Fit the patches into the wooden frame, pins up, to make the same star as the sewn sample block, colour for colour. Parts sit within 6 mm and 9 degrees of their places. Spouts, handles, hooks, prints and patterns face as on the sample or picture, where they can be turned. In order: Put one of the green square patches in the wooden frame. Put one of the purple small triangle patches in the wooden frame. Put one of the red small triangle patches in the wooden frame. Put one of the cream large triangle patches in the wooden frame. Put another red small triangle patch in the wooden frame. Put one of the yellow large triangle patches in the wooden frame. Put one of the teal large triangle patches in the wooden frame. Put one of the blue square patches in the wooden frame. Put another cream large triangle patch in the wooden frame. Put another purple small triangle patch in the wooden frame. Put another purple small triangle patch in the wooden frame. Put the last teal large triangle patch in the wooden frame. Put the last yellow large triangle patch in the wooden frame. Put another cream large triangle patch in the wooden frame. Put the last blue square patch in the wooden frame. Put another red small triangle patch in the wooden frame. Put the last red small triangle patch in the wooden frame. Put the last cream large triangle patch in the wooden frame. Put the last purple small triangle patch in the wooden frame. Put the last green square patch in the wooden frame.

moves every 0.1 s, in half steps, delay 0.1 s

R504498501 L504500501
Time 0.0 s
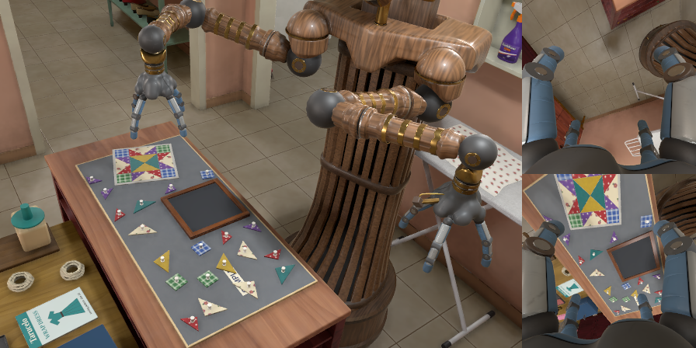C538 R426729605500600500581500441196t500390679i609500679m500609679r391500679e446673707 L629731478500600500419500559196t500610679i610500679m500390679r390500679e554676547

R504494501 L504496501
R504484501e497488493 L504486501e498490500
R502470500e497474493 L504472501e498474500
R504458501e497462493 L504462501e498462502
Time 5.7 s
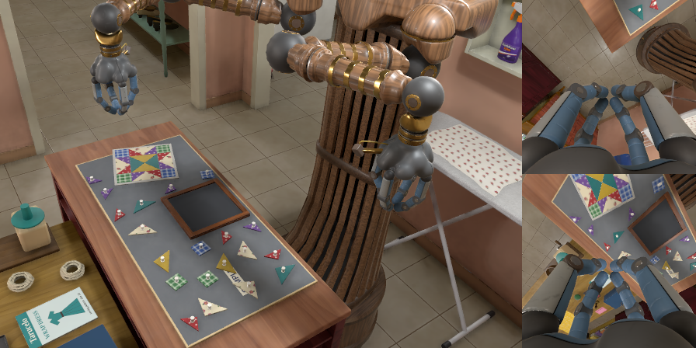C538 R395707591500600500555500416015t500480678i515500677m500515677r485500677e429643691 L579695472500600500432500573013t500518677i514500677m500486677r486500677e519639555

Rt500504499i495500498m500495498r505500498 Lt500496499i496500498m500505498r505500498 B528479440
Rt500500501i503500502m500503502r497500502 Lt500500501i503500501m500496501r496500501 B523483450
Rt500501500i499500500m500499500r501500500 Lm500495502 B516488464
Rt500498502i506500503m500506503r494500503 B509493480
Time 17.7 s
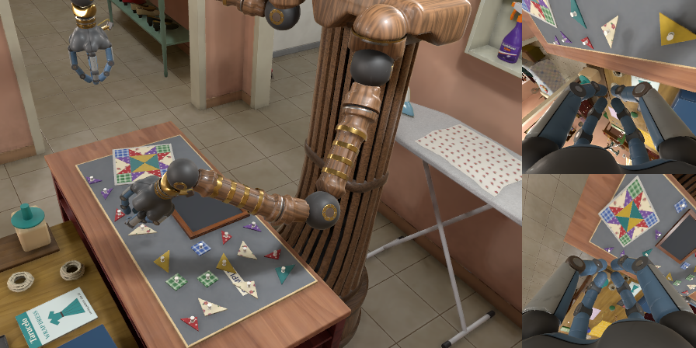C538 R369707635500600500535500406018t500481679i518500679m500519679r482500679e424643725 L420757520445578529578561483017t500518679i519500679m500482679r481500679e555740515

L522514489489510482500e484460469
L522514487488508484500e486462472
L523512485488508484500e486462474
L523510483490508484500e484462475
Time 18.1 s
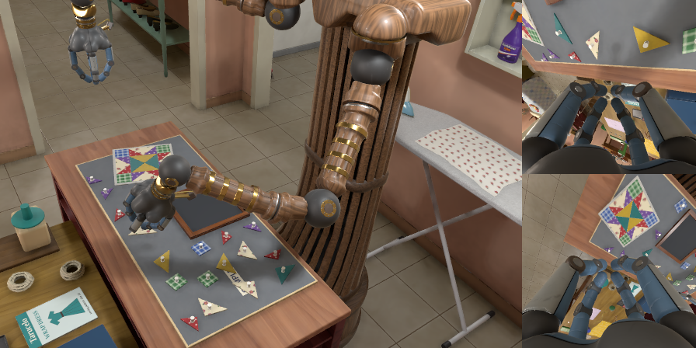C538 R369707635500600500535500406018t500481679i518500679m500519679r482500679e424643725 L424762518458587524583548472017t500518679i519500679m500482679r481500679e553732508

L523510481490508484500e486464476
L523508481490506484500e485464477
L523506479490506484500e487464480
L524506477490504486500e489466482
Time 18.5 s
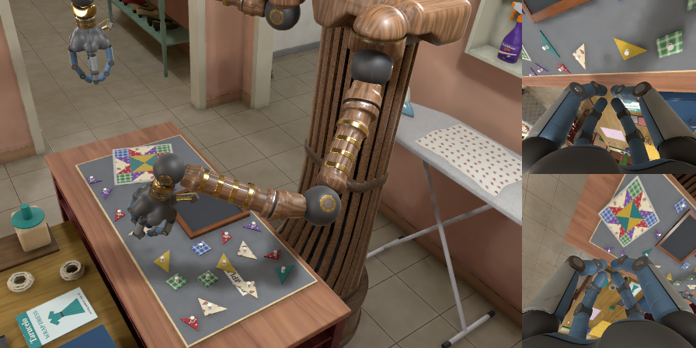C538 R369707635500600500535500406018t500481679i518500679m500519679r482500679e424643725 L429764513470593519586535464017t500518679i519500679m500482679r481500679e552725503

L526506478490504486500e488468484
L523504479492504487500e488470486
L523504479492504487500e488472488
L522502477492502489500e490472488
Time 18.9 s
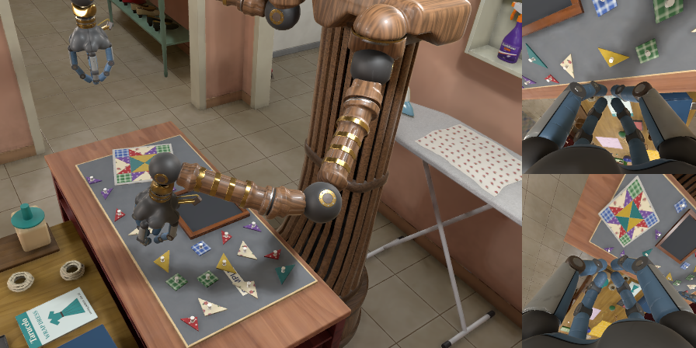C538 R369707635500600500535500406018t500481679i518500679m500519679r482500679e424643725 L434766508480597513588524459017t500518679i519500679m500482679r481500679e551719499

L521500479494502489500e490472488
L521500479494502489500e489476490
L519500481493502491500e489480492
L519498483493502491500e491480495
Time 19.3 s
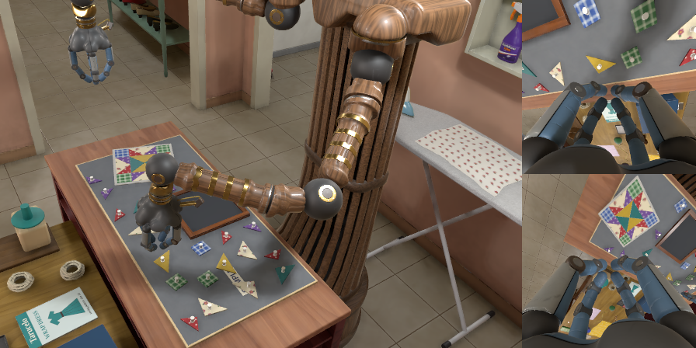C538 R369707635500600500535500406018t500481679i518500679m500519679r482500679e424643725 L439767503489599508589514457017t500518679i519500679m500482679r481500679e550714496

L519500485495502491500e491480495
L517498484495502493500e491480495
L515498484495500493500e490484497
L514498488495500493500e490484497
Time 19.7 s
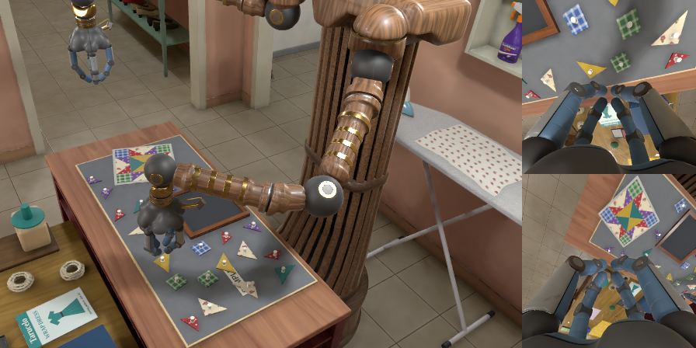C538 R369707635500600500535500406018t500481679i518500679m500519679r482500679e424643725 L442767499495600504589506455017t500518679i519500679m500482679r481500679e550710494

L512498490
L510496489497500495500
L509498491
L509498495498500498500
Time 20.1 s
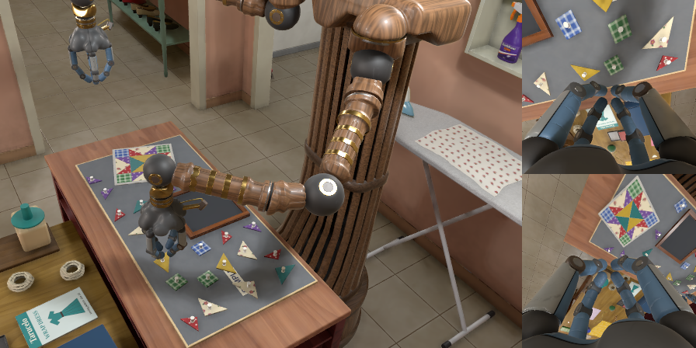C538 R369707635500600500535500406018t500481679i518500679m500519679r482500679e424643725 L445767496499600501589501455017t500518679i519500679m500482679r481500679e550707493

L509500497
L504498499
hold
hold
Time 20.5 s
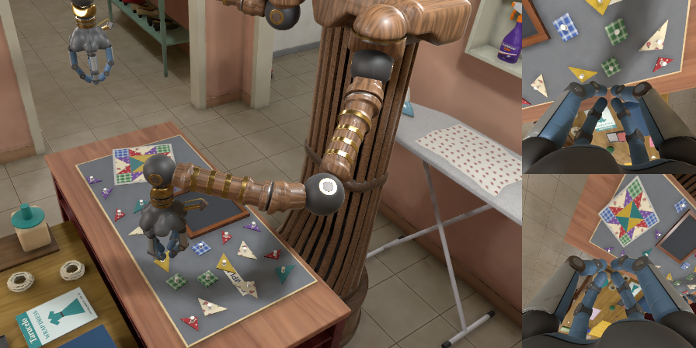C538 R369707635500600500535500406018t500481679i518500679m500519679r482500679e424643725 L446767496500600501589500455017t500518679i519500679m500482679r481500679e550707493

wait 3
L502498502
hold
hold
R502500500 L502498500498502500500
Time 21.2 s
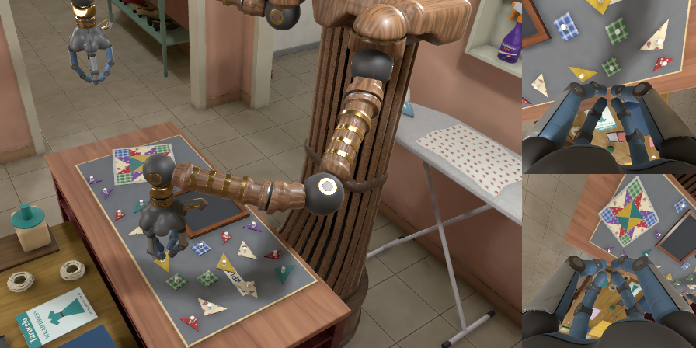C538 R369707635500600500535500406018t500481679i518500679m500519679r482500679e424643725 L446767496500600501589500455017t500518679i519500679m500482679r481500679e550707493

R502504498 L502500500
R501512494 L504504501500504500500
R498536488500502500500 L504512501500514500500
R493562477500504500500 L504518501500522500500e494496501
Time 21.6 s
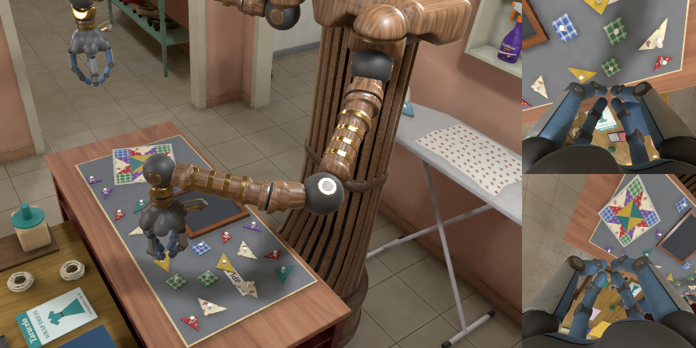C538 R369709634500600500535500406018t500481679i518500679m500519679r482500679e423644724 L446768496500600500588500452017t500518679i519500679m500482679r481500679e550707493

R487588466500504500500e482548457 L504526503500530500500e498496500
R484606457500504500500e482558449 L506532503500538500500
R482616457500504502500e482568445 L506536503500540500500
R484614457500506502500e486566445 L506534503500540500500
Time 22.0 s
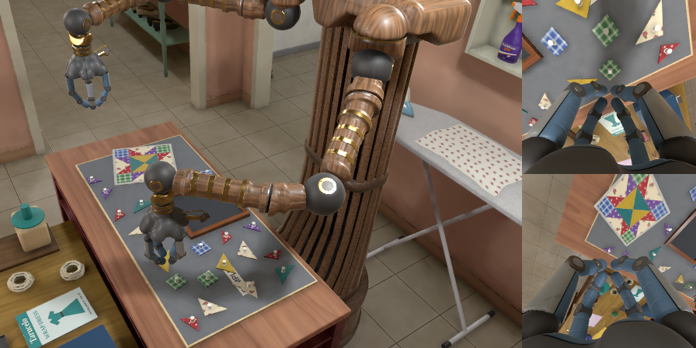C538 R365730626501600500532500405018t500481679i518500679m500519679r482500679e420654717 L446774496501600500573499431017t500518679i519500679m500482679r481500679e550707492

R487596464e490558448 L506528503500534500500e493504503
R492572472e495546457 L506522503500526500500e495506505
R497542483499502504500 L506510501500516500500
R499520494 L504504503
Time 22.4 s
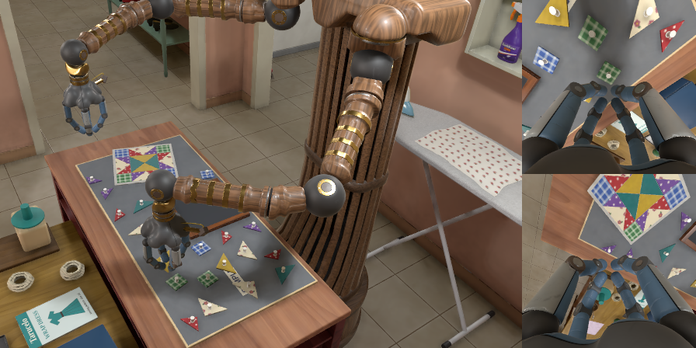C538 R362750619501600500530500405018t500481679i518500679m500519679r481500679e418666708 L446780497501600500555499416017t500518679i519500679m500482679r481500679e551708493

hold
R502498500498500500500 L502500502
hold
hold
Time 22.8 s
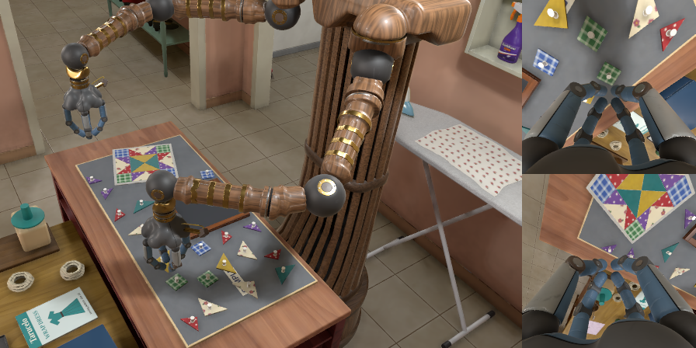C538 R362751618500600500529500404018t500481679i518500679m500519679r482500679e418667707 L447781497501600500554499416017t500518679i519500679m500482679r481500679e551708493

hold
hold
R502498502
hold
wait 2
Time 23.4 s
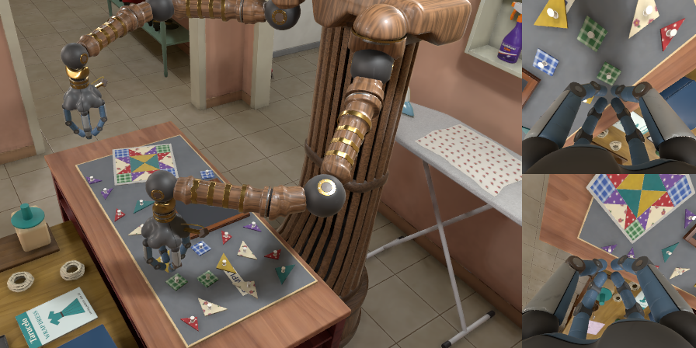C538 R362751618500600500529500404018t500481679i518500679m500519679r482500679e418668707 L447781497501600500554499416017t500518679i519500679m500482679r481500679e551709493

L508506499
L512514498
L519524497
L523530497
L518534499
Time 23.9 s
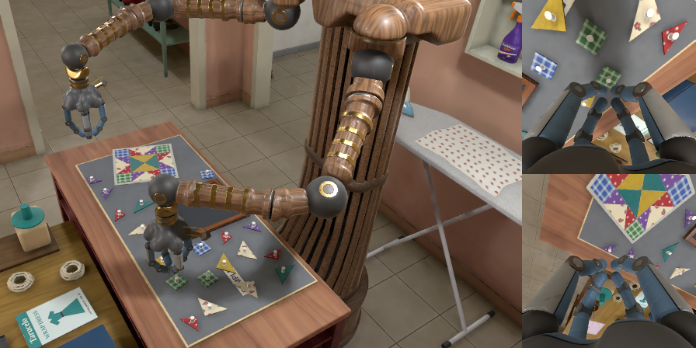C538 R362751618500600500529500404018t500481679i518500679m500519679r482500679e418668707 L449784496501600500554499416017t500518679i519500679m500482679r481500679e553710493

L514536498
L508534499
L504528501
L502518500
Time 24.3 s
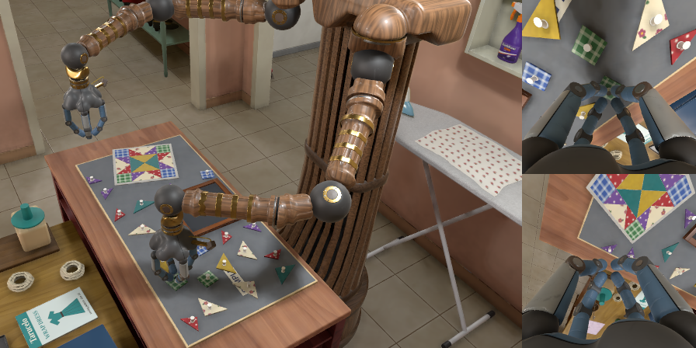C538 R362751618500600500529500404018t500481679i518500679m500519679r482500679e418668707 L451792496501600500554499416017t500518679i519500679m500482679r481500679e556715494

L504510501
hold
L502500500
hold
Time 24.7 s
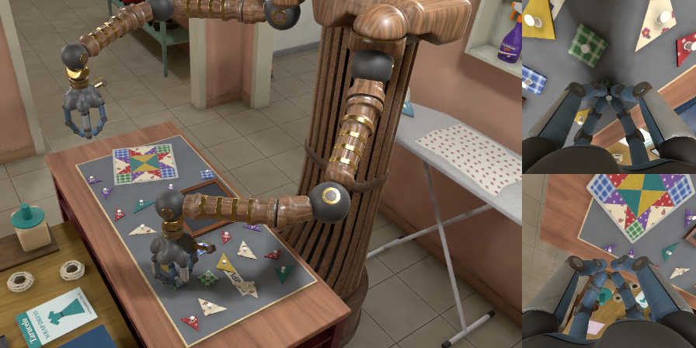C538 R362751618500600500529500404018t500481679i518500679m500519679r482500679e418668707 L452795496501600500554499416017t500518679i519500679m500482679r481500679e556716495

R502498502
Lt500497500i498500500m500502500r502500500
Lt500495500i496500500m500505500r504500500
Lt500495500i496500500r504500500
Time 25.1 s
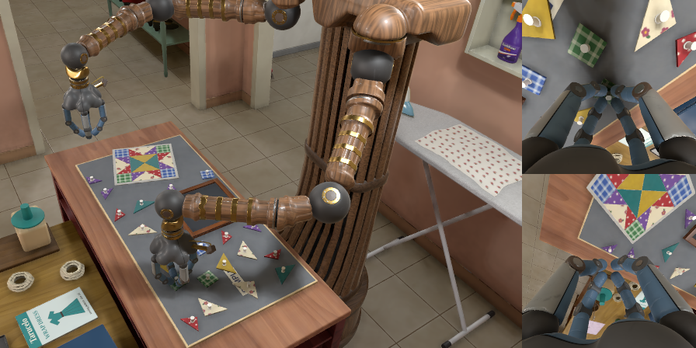C538 R362751619500600500529500404018t500481679i518500679m500519679r482500679e418668707 L451795496501600500554499416015t500517679i518500679m500483679r482500679e556716495

Lt500495500i495500500m500505500r505500500
Lt500495500i495500500m500505500r505500500
Lt500500499i495500500m500500499r505500500
Lt500497498i497500498m500504497r503500498
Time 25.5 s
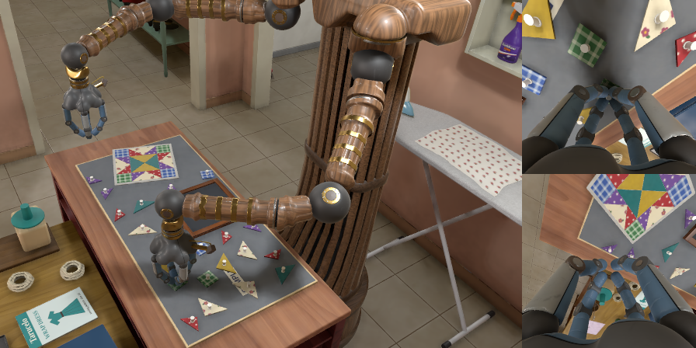C538 R362751619500600500529500404018t500481679i518500679m500519679r482500679e418668707 L451795496501600500554499416007t500513680i514500680m500486680r486500680e556716495

Lt500492495i491500494m500511493r509500494
Lt500488494i486500491m500517491r514500491
Lt500487493i484500490m500518490r516500490
L504496501
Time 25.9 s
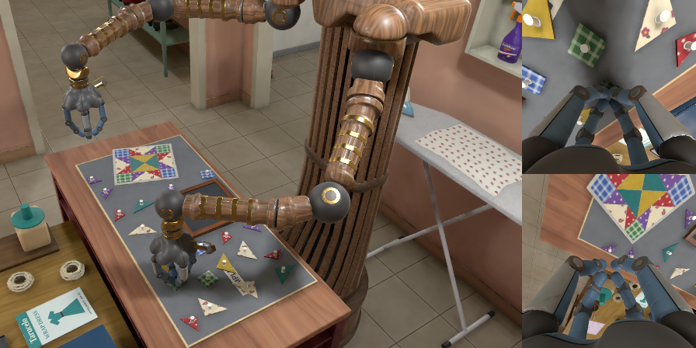C538 R362751619500600500529500404018t500481679i518500679m500519679r482500679e418668707 L451795496501600500554499416005t500512679i513500679m500487679r487500678e556716495

L504488501
L502478500e491486495
L502464502e491480491
L501456504e493478491
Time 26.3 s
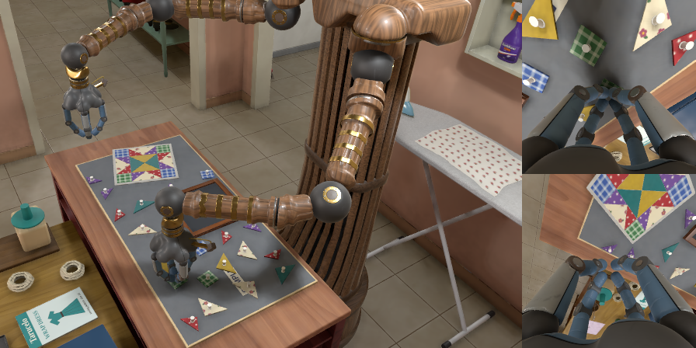C538 R362751619500600500529500404018t500481679i518500679m500519679r482500679e418668707 L452792496501600499554499416005t500511679i512500678m500487679r488500678e556715494

R502502498 L504460513502498500500e495486495
R502506498 L506472525500492500500
R501512496 L511486548500484500500
R499516494500502500500 L513496571500476500500
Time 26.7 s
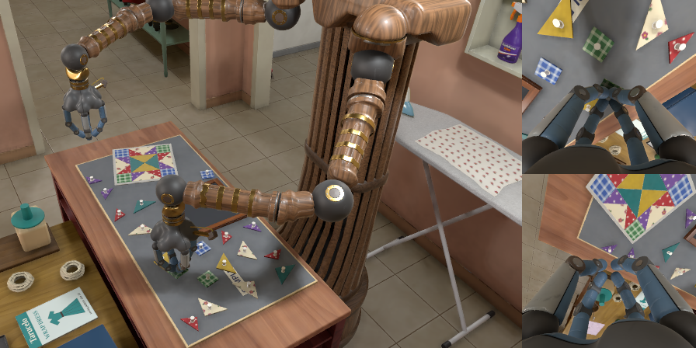C538 R362752618501600500529500404018t500481679i518500679m500519679r482500679e418668706 L452785500501600499558499418005t500511679i512500678m500487679r488500678e557712493

R499522492 L518500594500468500500
R498526490 L519500610500462500500
R498530490500502502500e498516471 L522500619502460500500e489542531
R498532490 L524500623502458498500e485542534
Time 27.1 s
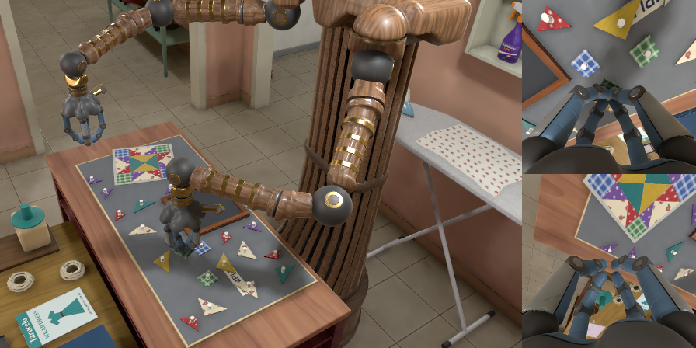C538 R361758616501600500528500404018t500481679i518500679m500519679r482500679e418671703 L456785521500600499577500436005t500511679i512500678m500487679r488500678e558720497

R498530488500502502500 L524498623500458498500e480542539
R498532488500502500500 L524498623500458500500e474520526
R498532490 L524500623502458500500e467504517
R498532488500502500500 L524500623502458498500e459500518
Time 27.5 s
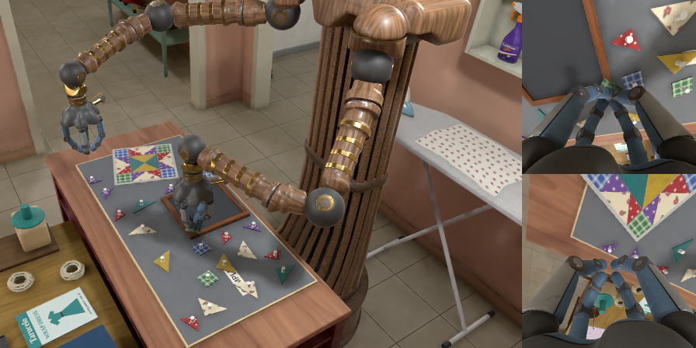C538 R359766613501600500527500404018t500481679i518500679m500519679r482500679e418675699 L461785548500600499593500463005t500511679i512500678m500487679r488500678e555728503

R496530487500502502500 L524500623502456498500e451492519
R496530489500502502500 L524498621502456500500e448496524
R498530490 L524498621502458500500e445496528
R500530488 L522500621502458500500e439492531
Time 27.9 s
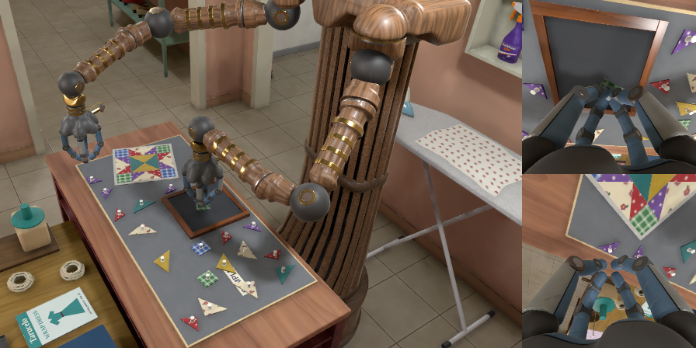C538 R358773611501600500525500403018t500481679i518500679m500519679r482500679e418679694 L465785575500600500600500496005t500511679i512500678m500487679r488500678e545727508

R498526490500502502500 L521500613502460500500e440494537
R500524490 L521498600502466500500e453510543
R500518490 L516498577502474500500e462504535
R501512492 L512500554502480500500e465488519
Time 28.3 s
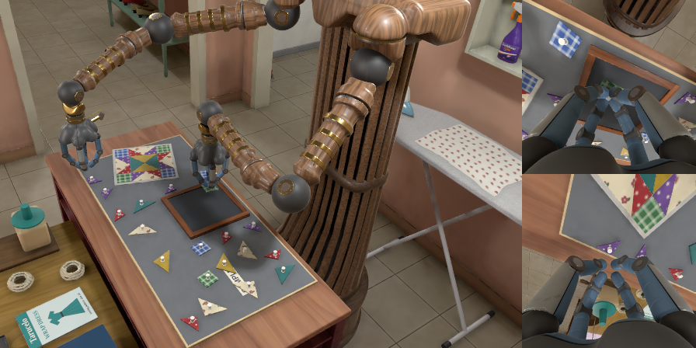C538 R357779608501600500525500403018t500481679i518500679m500519679r482500679e419683690 L470785599500600500597500523005t500511679i512500678m500487679r488500678e533727516

R503504496 L508498529502488500500e478488509
R504502499 L506498513e493498505
R502498498 Le500500502
hold
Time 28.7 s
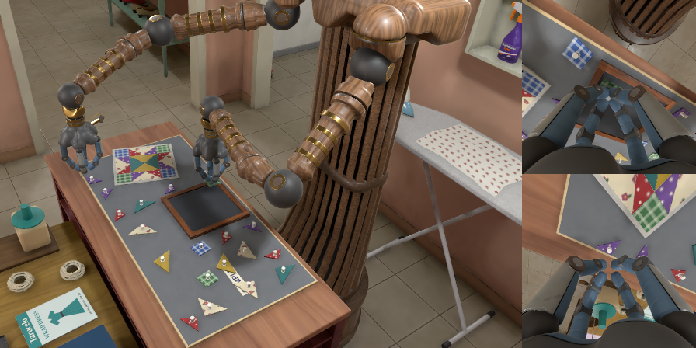C538 R357781608500600500524500403018t500481679i518500679m500519679r482500679e419684689 L471785605500600500595500531005t500511679i512500678m500487679r488500678e528726519

R504496499500502500500
hold
hold
R505504505 L502506500500498500500
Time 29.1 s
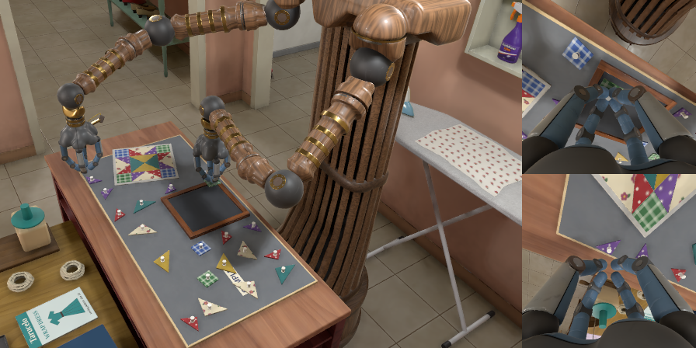C538 R357781608500600500524500403018t500481679i518500679m500519679r482500679e419684688 L471785605500600500595500530005t500511679i512500678m500487679r488500678e528726519

R509512509 L502516498
R512522514 L504524499
R514530516 L502526498
R512536514 L502524500
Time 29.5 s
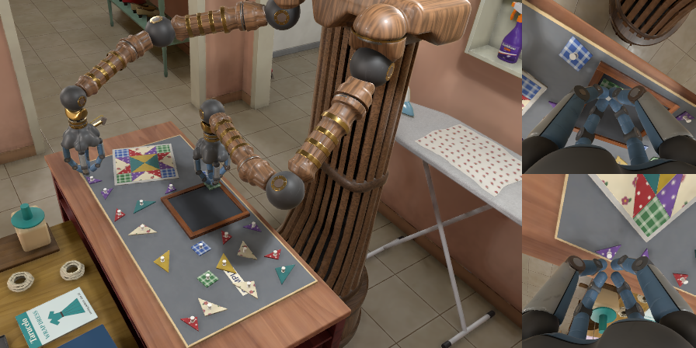C538 R358785610500600500524500403018t500481679i518500679m500519679r482500679e419686690 L471789605501600500595499531005t500511679i512500678m500487679r488500678e529727520

R509536509 L504518501
R507534505 L504512499
R506526501 L502508498
R504516501 L504504503
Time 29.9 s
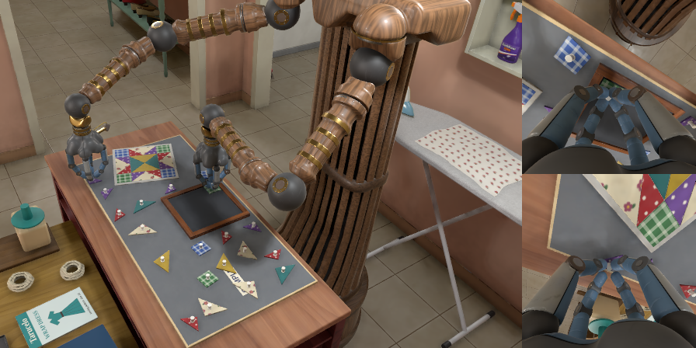C538 R359793612500600500524500403018t500481679i518500679m500519679r482500679e420691692 L471793605500600500595500531005t500511679i512500678m500487679r488500678e530729520

R504508501 L503502505
R504502501
L504498503
R502498498
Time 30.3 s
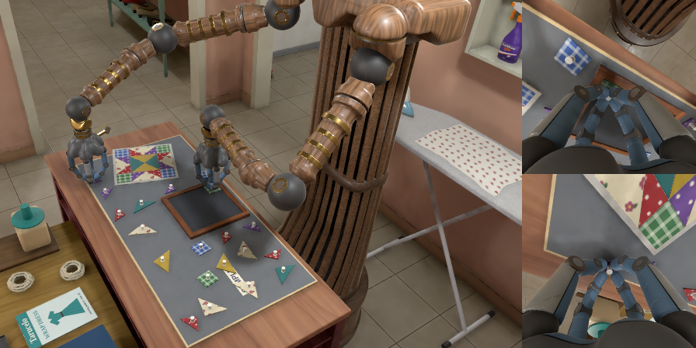C538 R359795612500600500524500403018t500481679i518500679m500519679r482500679e421692691 L471794606500600500595500531005t500511679i512500678m500487679r488500678e530730521

hold
hold
hold
Rt500503500i498500500m500498500r502500500 Lt500492495i488500493m500513493r511500493
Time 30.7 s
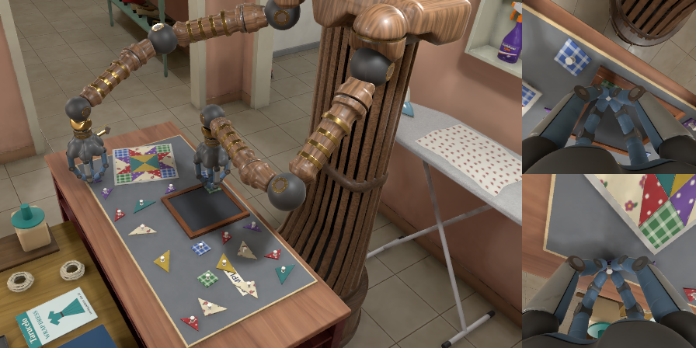C538 R359795612500600500524500403018t500481679i518500679m500519679r482500679e421693691 L471793606500600500595500531005t500511679i512500678m500487679r488500678e530730521

Rt500505500i496500500m500495500r504500500 Lt500497499i496500498m500504498r504500498
Rt500505500i496500500r505500500 Lt500501500i501500500m500499500r499500500
Rt500505500i495500500m500495500r505500500 Lt500501500i501500500m500499500r499500500
Rt500505500i495500500m500495500r505500500 Lt500502500i502500500m500498500r498500500
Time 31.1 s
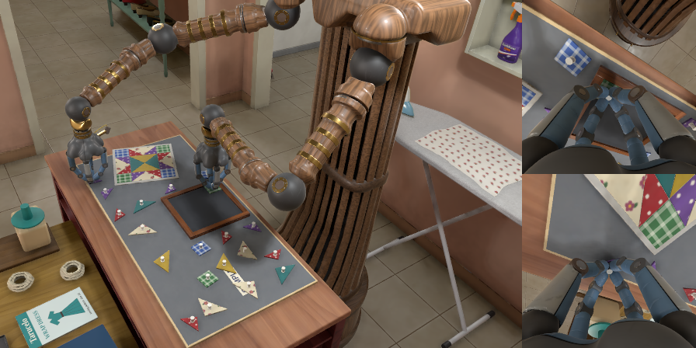C538 R359795612500600500524500403010t500486679i515500679m500515679r485500679e421693691 L471793606500600500595500531008t500513679i514500679m500486679r486500679e530730521

Rt500500499i497500500m500499500r505500500 Lt500502499i502500499m500498499r498500499
Rt500503498i496500498m500496498r503500498 Lt500504499i504500499m500496499r496500499
Rt500508495i490500494m500489494r509500494 Li503500500m500497500r497500500
Rt500512493i485500490m500484490r514500490
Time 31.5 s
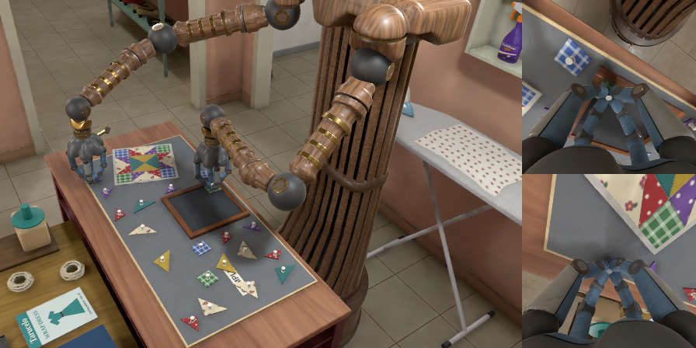C538 R359795612500600500524500403008t500487679i514500680m500514680r487500679e421692691 L471793606500600500595500531014t500516678i516500678m500483678r484500678e530730521

Rt500512493i483500490m500483489r516500490 Lt500502501
R504496501i484500490e498496488
R504488501 L502490498e494492497
R504476499t500509495i487500492m500486492r513500493 L502478498e491486495
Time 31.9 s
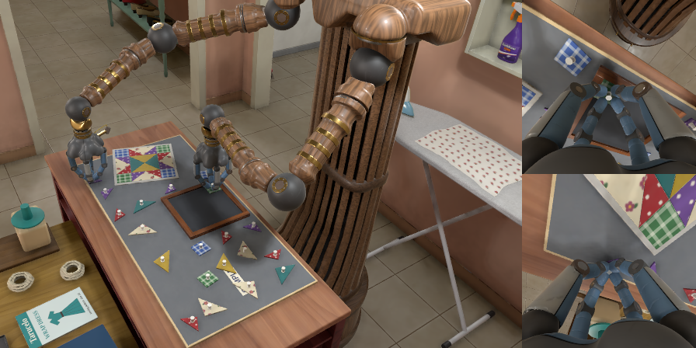C538 R359795612500600500524500403005t500488678i513500678m500513679r488500678e421692691 L471793606500600500595500531018t500519679i518500678m500482679r482500678e530730521

R504462499t500508496i489500494m500488494r510500494 L504464501
R506454499500498500500 L506456499
R516458498500494500500 L510460487
R531472497500486500500r511500494 L516472474500502500500
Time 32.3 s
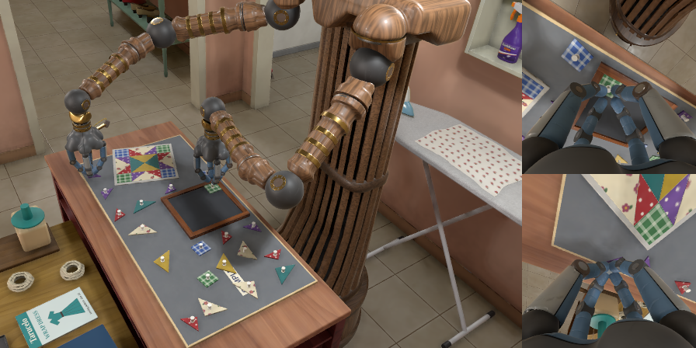C538 R360787612500600500525500403006t500488679i513500679m500513679r488500678e420688693 L471785606500600500595500531018t500519679i518500678m500482679r482500678e528727520

R558484493500474500500 L529484454500504500500
R585494489500464500500e501492522 L543494434500506500500e553486447
R610498484500454500500i488500493m501487492e500492524 L556496415500508498500e573482434
R624496483500446498500t500510494i486500492m501485491r513500492e501496520 L562496402500510498500e590478429
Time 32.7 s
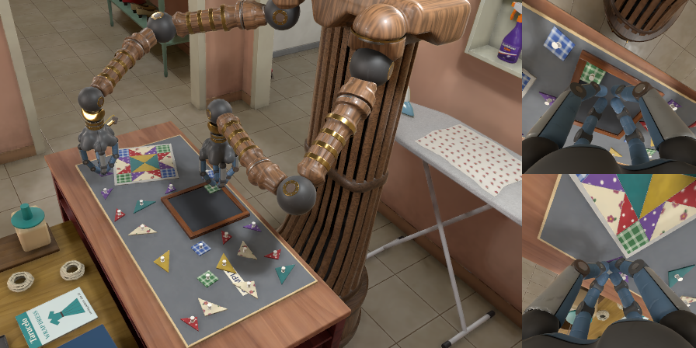C538 R374785610499600500545500411006t500488679i513500679m500513679r488500678e419685700 L478783594500600501596500528018t500519679i518500679m500482679r482500678e536725512

R630498484500442498500t500511494i485500491m500484490r515500491e502498514 L564496399500510500500e600474430
R630498484500442498500i484500491m500483490e499496506 L566496397500510500500e605468437
R630498484500442498500i484500490r515500491e499498496 L566498397498510498500e608464442
R630500484500440498500e498498488 L564498397498510498500e609460448
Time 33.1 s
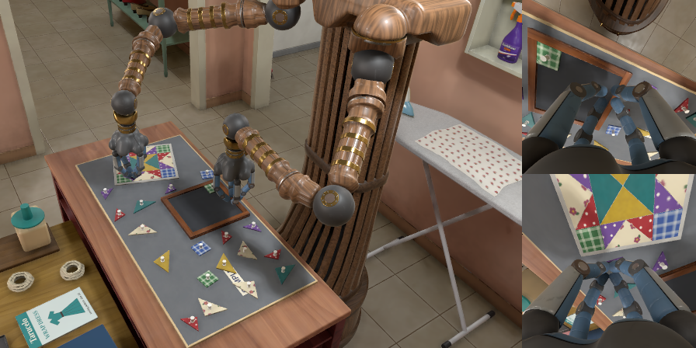C538 R402785606500600500579500439005t500488679i513500679m500513679r488500678e420683705 L492782572499600501598500520018t500519679i518500679m500482679r482500678e559720496

R630500482500440498500e497498479 L564496397498510498500e612456455
R630500484500442498500e496500471 L564496397500510498500e615452463
R630498484500442498500e496500463 L564496397500510498500e614448471
R630498486500442498500e497500453 L564496399498508498500e611448479
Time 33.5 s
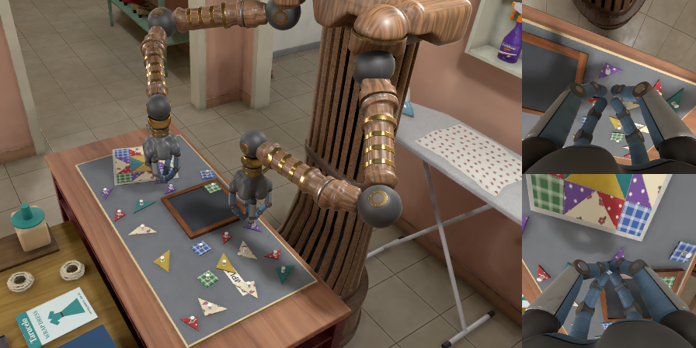C538 R431785602500600500598500480005t500488679i513500678m500513679r488500678e419682702 L506782549500600501599500512018t500519679i518500679m500482679r482500678e585710486

R623498487500446498500e498500447 L561496404498508500500e603450488
R613500487500450498500 L556496412498508500500
R591500490500460498500 L545496430500506498500
R566500494500470500500 L532498450500506498500
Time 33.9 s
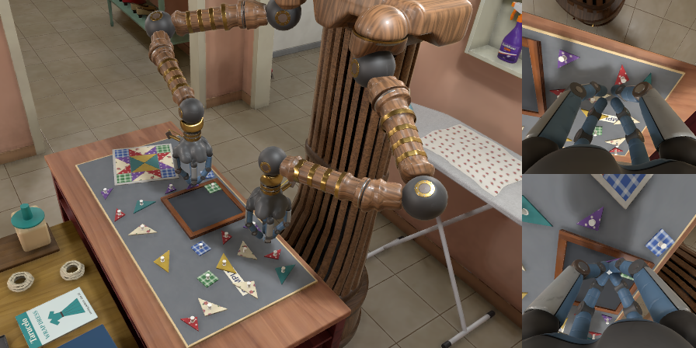C538 R457785599500600500598500520005t500488679i513500678m500513679r488500678e418682692 L519781528500600501600500506018t500519679i518500679m500482679r482500678e610699483

R539500498500482500500 L518498472
R518498501500492498500 L508498489
R506498503
hold
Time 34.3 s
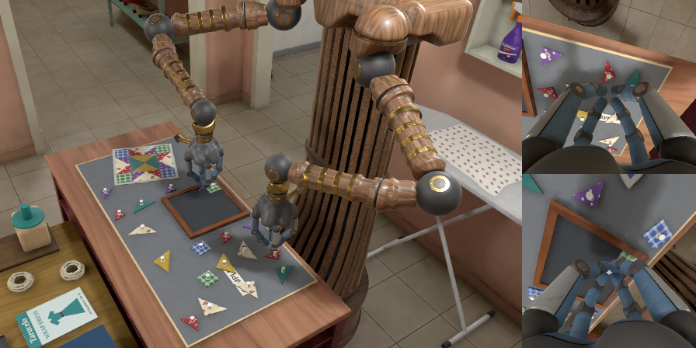C538 R464785598500600500595500531005t500488679i513500678m500513679r488500678e419682686 L522781522501600501600499504018t500519679i518500679m500482679r482500678e618695483

hold
hold
hold
hold
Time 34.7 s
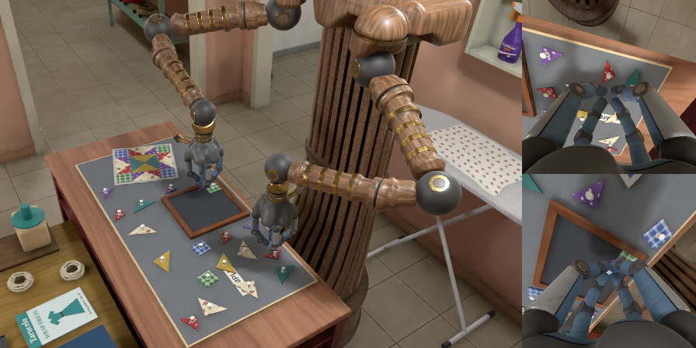C538 R464785598500600500595500531005t500488679i513500678m500513679r488500678e419682686 L522781522501600501600499504018t500519679i518500679m500482679r482500678e618695483

R499500504 L499498504
hold
hold
hold
R500508502 L503504507
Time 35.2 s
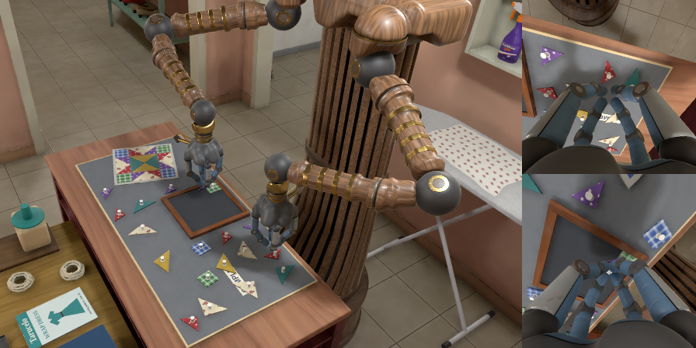C538 R464785598500600500595500531005t500488679i513500678m500513679r488500678e419682686 L522781522501600501600499504018t500519679i518500679m500482679r482500678e617695483

R500516502 L508514511
R500524502 L512524516
R500526502 L514530516
R502524502 L512534516500502500500
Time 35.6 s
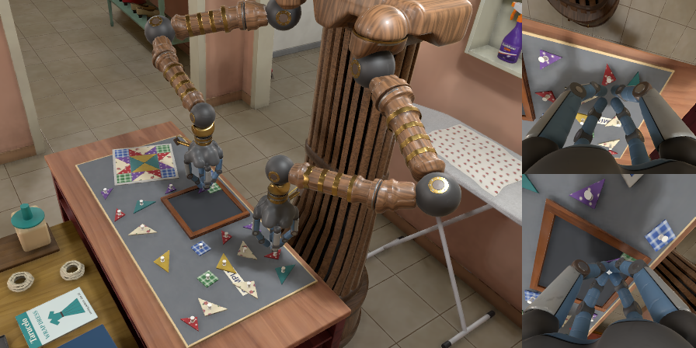C538 R464788598500600501595500531005t500488679i513500678m500513679r488500678e419684686 L524784524501600501600499504018t500519679i518500679m500482679r482500678e618697484

R501518504 L510538514
R501512504 L507534507
R501508504 L504526503
L501518504
